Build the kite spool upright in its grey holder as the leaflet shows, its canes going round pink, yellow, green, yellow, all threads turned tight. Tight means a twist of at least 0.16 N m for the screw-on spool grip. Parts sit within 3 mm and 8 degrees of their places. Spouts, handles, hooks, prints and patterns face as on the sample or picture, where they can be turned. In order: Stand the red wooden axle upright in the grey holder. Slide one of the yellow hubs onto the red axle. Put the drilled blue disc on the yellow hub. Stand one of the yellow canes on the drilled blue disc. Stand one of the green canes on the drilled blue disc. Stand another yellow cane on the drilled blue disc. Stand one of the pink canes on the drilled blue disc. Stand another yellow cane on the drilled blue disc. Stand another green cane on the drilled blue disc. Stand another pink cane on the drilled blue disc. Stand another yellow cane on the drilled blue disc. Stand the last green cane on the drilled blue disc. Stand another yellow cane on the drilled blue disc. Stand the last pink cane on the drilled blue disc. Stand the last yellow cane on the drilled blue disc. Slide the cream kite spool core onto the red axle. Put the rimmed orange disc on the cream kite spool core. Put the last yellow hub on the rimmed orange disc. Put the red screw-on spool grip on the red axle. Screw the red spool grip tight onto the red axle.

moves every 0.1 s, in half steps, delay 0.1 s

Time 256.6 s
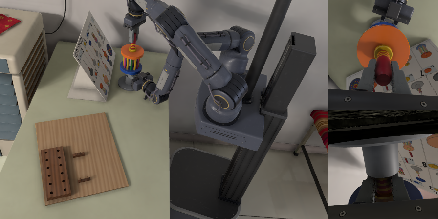C544 R488760582431500572428500431022e544683538 L491713579500600500438500422022e525646509

L504498501501528501500
hold
hold
L501498501501500499510
hold
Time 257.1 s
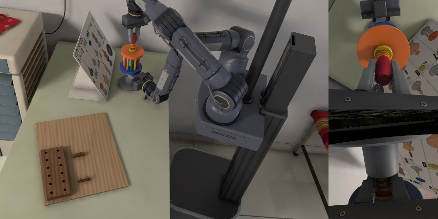C544 R488760582431499572428500431022e544683538 L491713579500600500417500444022e524647508

hold
hold
L503500500501492501500
L503500500500454500500
L503498500500412500500
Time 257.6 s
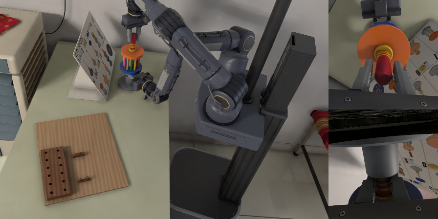C544 R488760582430500572428500430022e544683538 L491713579500600501418501443032e524647508

L501498501500390500500e509492508
L503498500500384500500
L503500500500384500500
L503498500500384500500
L503498503500386500500
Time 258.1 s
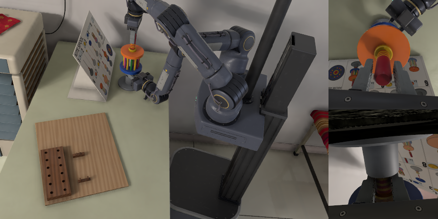C544 R488760582431500572428500431022e544683538 L491713579500600501496501400032e527643510

L501498501499386499500
L503498500499384499500
L503500500500386500500
L503500500500384500500
L503498500500384500500
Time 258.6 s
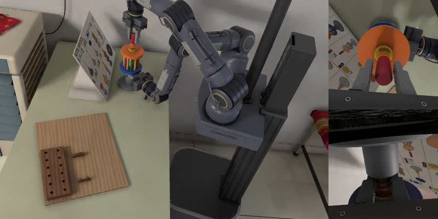C544 R488760582431500572428500431022e544683538 L491713579500600501583500445032e532640513

L501498501500384500500
L503498503500384500500
L503498500500386500500
L503498500500386500500
L503498500500384500500
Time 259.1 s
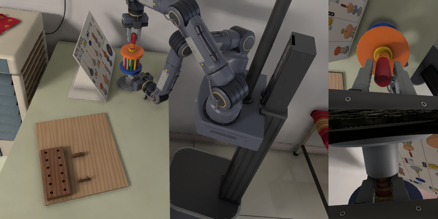C544 R488760582430500572428500430022e544683538 L491713579500600501585500552032e538637517

L501500501500384500500
L503500500500386500500
L503500500501384499500
L503498500501384499500
L501498501500386500500
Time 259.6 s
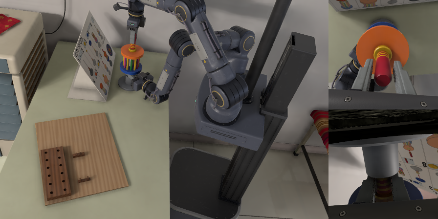C544 R488760582430500572428500430022e544683538 L491713579500600501498499600032e543636522

L501498501499386499500
L503498500500388500500
L503500500500386500500
L503498500500384500500
L503498500500386500500
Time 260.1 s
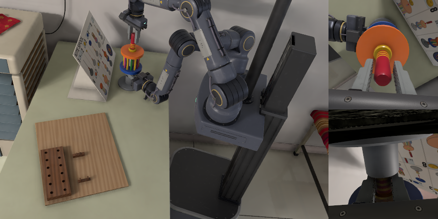C544 R488760582430500572428500430022e544683538 L491713579500600500419500558032e547636526

L503498500500384500500
L503500500500386500500
L501500501500392500500
L503498500500432500500
L503498500500472500500
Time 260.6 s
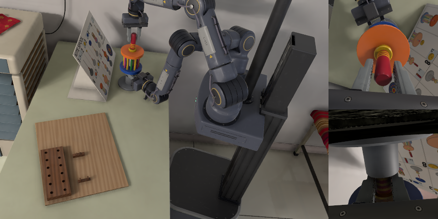C544 R488760582430500572428500430022e544683538 L491713579500600500410500456032e552637532

hold
L503500500500500500468
hold
hold
hold
hold
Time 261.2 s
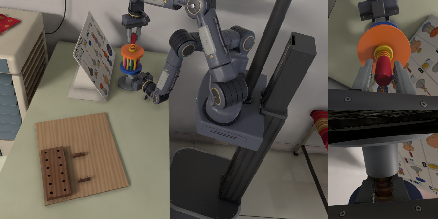C544 R488760582430500572428500430022e544683538 L491713579500600501413500451032e552637532

hold
L501498501500508500500
L501498501500546500500
L503498500500586500500
L503498500501608501500
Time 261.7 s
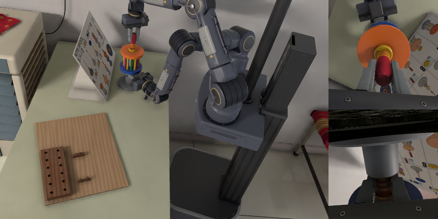C544 R488760582431500572428500431022e544683538 L491713579500600500407500462022e551637531

L503498500501610501500
L501498501500614500500
L501498501500614500500
L501498501501614501500
L503498500501612501500
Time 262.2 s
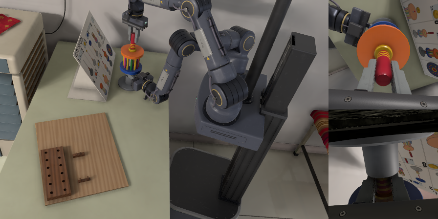C544 R488760582431500572428500431022e544683538 L491713579500600500418500557022e546636526

L501498501501612501500
L501498501501614501500
L501498501501612501500
L501498501501610501500
L501498501501614501500
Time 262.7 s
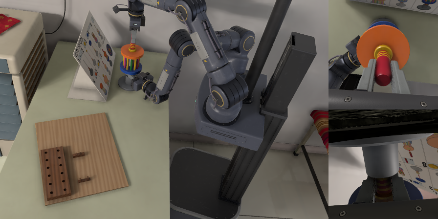C544 R488760582431500572428500431022e544683538 L491713579500600500504500600022e542636522

L501498501503612500500
L501498501503614500500
L501498501503612500500
L503498503503614500500
L503498503503614500500
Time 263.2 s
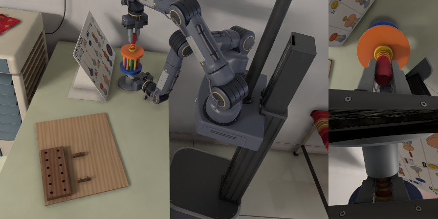C544 R488760582431500572428500431022e544683538 L491713579500600499592500540022e536638517

L503498503503614500500
L503498503503614500500
L503498503503612500500
L503498503503612500500
L503498503503612500500
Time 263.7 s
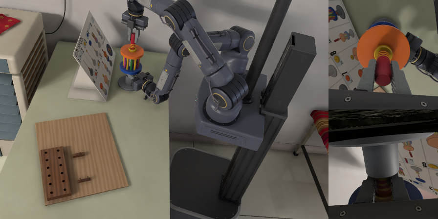C544 R488760582431500572428500431022e544683538 L491713579500600499587500451022e532640514

L503498503503612500500
L504498501501614499500
L504498501501614499500
L503498500501612499500
L503498500501610499500
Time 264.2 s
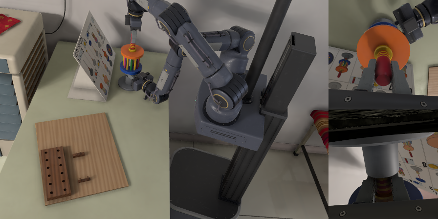C544 R488760582431500572428500431022e544683538 L491713579499600500504500400022e528643511

L503498500501614499500
L504498501501604499500
L503498503501568499500
hold
hold
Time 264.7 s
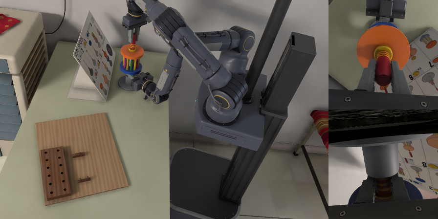C544 R488760582431500572428500431022e544683538 L491713579500600500426500433022e524646508

L503498500
L503498500500500500510
hold
hold
hold
L503498500501492499500
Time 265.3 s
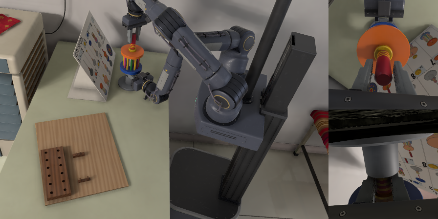C544 R488760582430500572428500430022e544683538 L491713579500600500424500435032e524646508

L503498500500454500500
L503500500500414500500
L503500503500392500500
L501498501500388500500
L503498500500386500500
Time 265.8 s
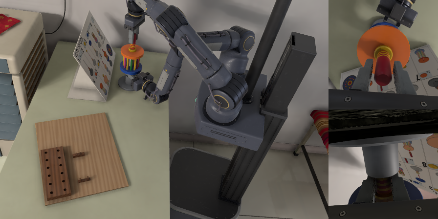C544 R488760582431500572428500431022e544683538 L491713579500600500476500403032e527644510

L503498500500386500500
L503498500500386500500
L501498501500388500500e511494511
L501500501500386500500
L503500503500386500500
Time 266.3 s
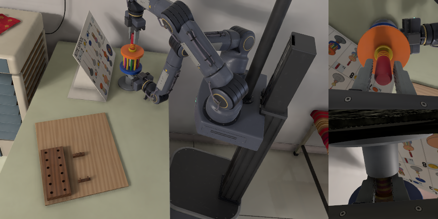C544 R488760582430500572428500430022e544683538 L491713579500600501563501422032e530641512

L504498501499388499500
L503498500499386499500
L501498499500384500500
L503498500500386500500
L503498500500386500500
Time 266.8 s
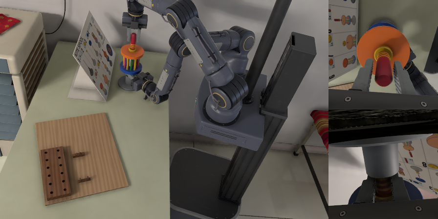C544 R488760582431500572428500431022e544683538 L491713579500600500599500513032e535639516

L501500501500384500500
L503498500500388500500
L503498500500388500500
L504498501500384500500
L503500500500386500500
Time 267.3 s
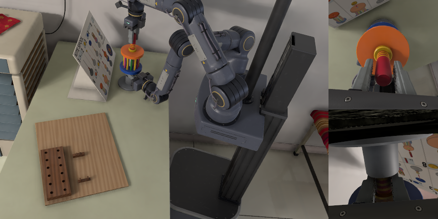C544 R488760582431500572428500431022e544683538 L491713579500600500531500595032e541636521

L503500500500386500500
L501500501501386499500
L501498501500386500500
L503498500500388500500
L503498500500384500500
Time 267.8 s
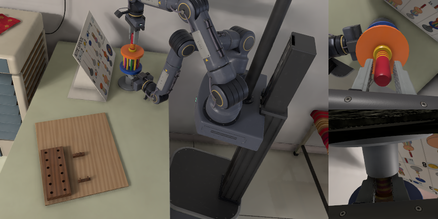C544 R488760582431500572428500431022e544683538 L491713579500600500443500582032e545636524

L503500500500384500500
L503498500500386500500
L503498500500386500500
L503500500500386500500
L501500501500392500500
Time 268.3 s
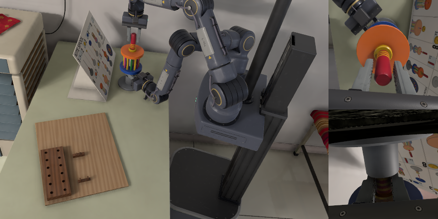C544 R488760582430500572428500430022e544683538 L491713579500600500400500494032e550636530

L501498501500432500500
hold
hold
L501500499500500500468
hold
hold
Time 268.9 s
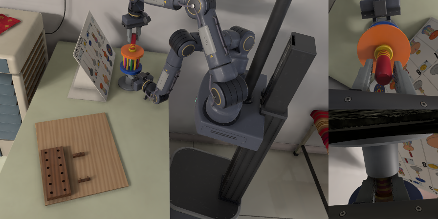C544 R488760582430500572428500430022e544683538 L491713579500600501416500446032e552637532

L503498500
hold
hold
L503498500500508500500
L503498500500546500500
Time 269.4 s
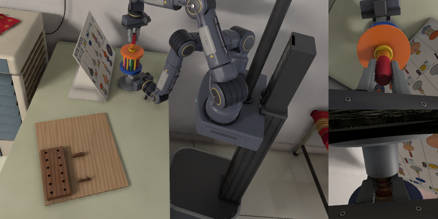C544 R488760582430500572428500430022e544683538 L491713579500600501416500446022e552637532

L503498500500588500500
L503498500500610500500
L503498500500608500500
L503498500500584500500
L503498500500558500500
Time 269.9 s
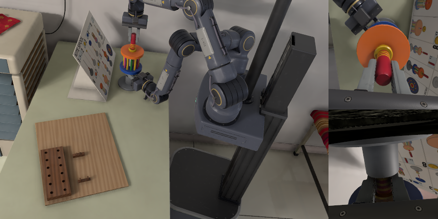C544 R488760582431500572428500431022e544683538 L491714579500600500401500513022e549636529

L501498501501542501500
L501498501501538501500
L501498501501538501500
L500498500501542501500
L501498501501568501500
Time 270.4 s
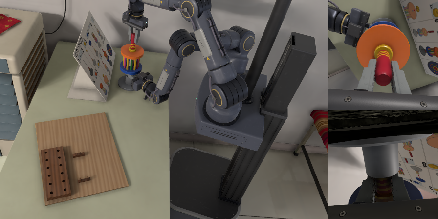C544 R488760582431500572428500431022e544683538 L491714579500600500416500554022e547636526

L501498501501596501500
L501498501501612501500
L501498501501616501500
L501498501501616501500
L501498501501614501500
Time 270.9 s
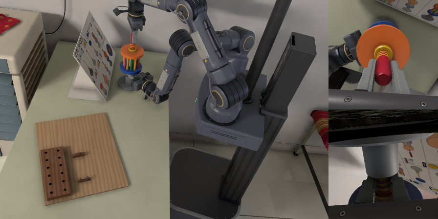C544 R488760582431500572428500431022e544683538 L491714579501600500483500598022e542636522

L501498501501614501500
L501498501503616500500
L501498501503616500500
L501498501503614500500
L503498503503616500500
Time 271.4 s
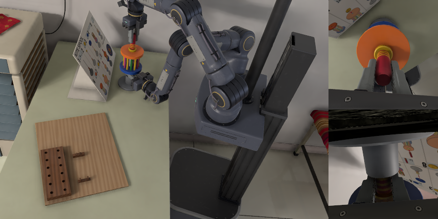C544 R488760582431500572428500431022e544683538 L491714579500600499575500566022e537638518

L503498503503614500500
L503498503503614500500
L503498503503614500500
L503498503503614500500
L503498503503616500500
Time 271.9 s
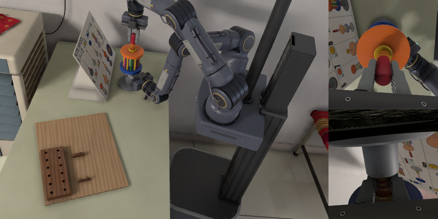C544 R488760582431500572428500431022e544683538 L491714579500600499591500459022e532641514

L503498503503616500500
L504498501503614500500
L504498501503614500500
L504498501501614499500
L503498503501614499500
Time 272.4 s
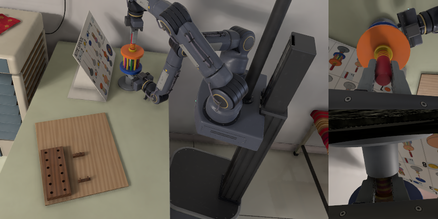C544 R488760582431500572428500431022e544683538 L491714579499600500522500402022e528643511

L504498501501614499500
L504498501501616499500
L503498500501610499500
L503498500501570499500
hold
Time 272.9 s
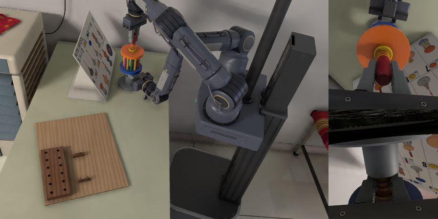C544 R488760582431500572428500431022e544683538 L491714579500600500429500430022e525646508

hold
L504498501500500500500
L504498501500500500510
hold
hold
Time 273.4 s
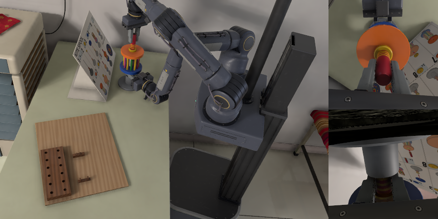C544 R488760582431499572428500431022e544683538 L491714579500600500421500439022e524647508

hold
L501498501500492500500
L500498500500456500500
L503500500500418500500
L503498500500394500500
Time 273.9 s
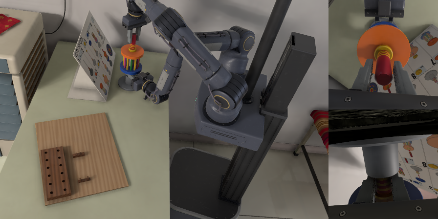C544 R488760582431500572428500431022e544683538 L491714579500600500435500424032e525646509

L504498501501392499500
L501498501500390500500
L501500501500392500500
L501498501500390500500
L503498500500392500500e509494508
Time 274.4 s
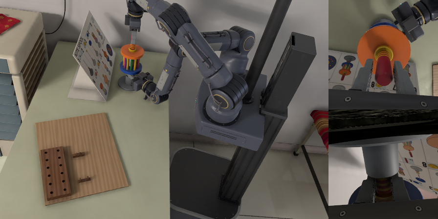C544 R488760582431500572428500431022e544683538 L491714579500600501517501402032e528643511

L503498500500388500500
L503500500500388500500
L503500500500392500500
L503498500499390499500
L503498500500390500500
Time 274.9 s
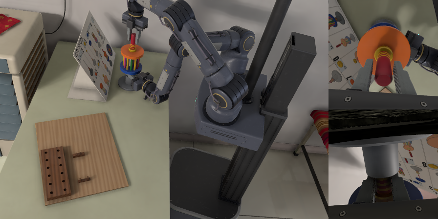C544 R488760582431500572428500431022e544683538 L491714579500600501592501460032e532640513

L501498501500390500500
L503498500500392500500
L501498501500392500500
L503500500500390500500
L503500500500390500500
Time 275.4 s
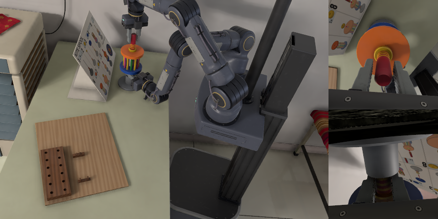C544 R488760582431500572428500431022e544683538 L491714579500600500579500561032e538637518

L503498500500388500500
L503498503500388500500
L501498501500392500500
L503500500500400500500
L503498500500436500500
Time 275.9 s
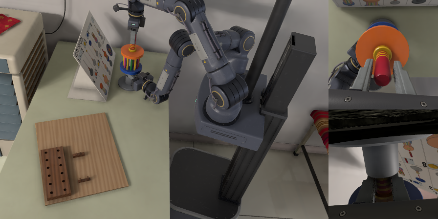C544 R488760582430500572428500430022e544683538 L491714579500600500501500600032e541636521

L503500500500474500500
hold
L503500500500500500468
hold
hold
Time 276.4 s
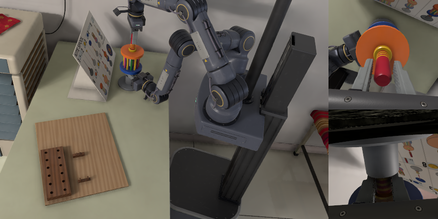C544 R488760582430500572428500430022e544683538 L491714579500600500472500596032e543636523

hold
hold
hold
L503498500500508500500
L503498500500546500500
L503498500500584500500
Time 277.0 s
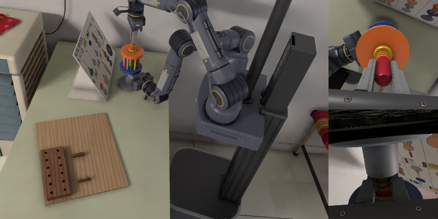C544 R488760582431500572428500431022e544683538 L491714579500600500478500597022e542636522

L501498501500606500500
L501498501501610501500
L501498501501610501500
L501498501501612501500
L501498501501612501500
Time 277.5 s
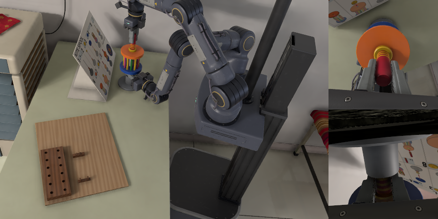C544 R488760582431500572428500431022e544683538 L491714579500600500558500582022e538637519

L501498501501612501500
L501498501501610501500
L501498501503610500500
L501498501503610500500
L501498501503610500500
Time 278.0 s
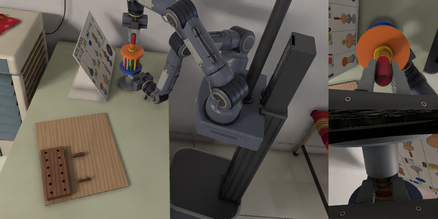C544 R488760582431500572428500431022e544683538 L491714579500600499600500495022e534640515

L503498503501610501500
L503498503503610500500
L504498501503612500500
L503498500503608500500
L501498501503580500500
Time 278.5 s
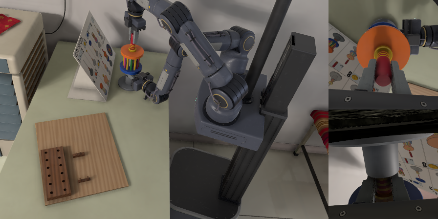C544 R488760582431500572428500431022e544683538 L491714579500600500550500413022e529642512

R501498501 L503498500500500500500
hold
hold
hold
hold
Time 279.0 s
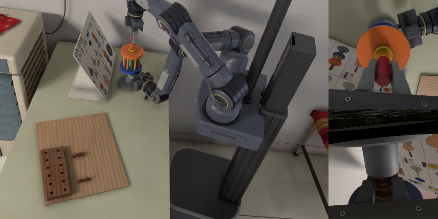C544 R488760582430500572428500430022e544683538 L491714579500600500533500406022e529643511

L503498500500502500500
L503498500500514500500
L503498500500526500500
L503498500500524500500
hold
R503498500
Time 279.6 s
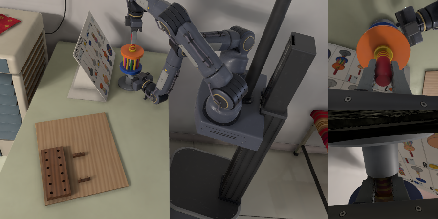C544 R488760582431500573427500431022e544683538 L491714579500600500522500402022e528643511

hold
R503498500500498500528 L503498500500502500528
hold
hold
hold
hold
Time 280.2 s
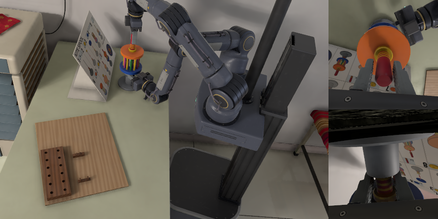C544 R488760582431500572428500431045e544683538 L491714579500600500520500402045e528643511

hold
R504498496 L501496501
R520498480 L503476500
R539500460 L504452501
R557500444 L508430500
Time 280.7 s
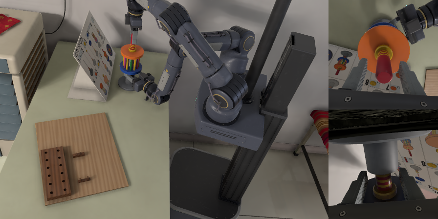C544 R492760578431500572428500431050e545682535 L491709579500600500520500402050e529642511

R566500436 L514420500
R568498433 L528416500
R566498433 L542422499
R557498441 L545438499
R549500453 L540452500
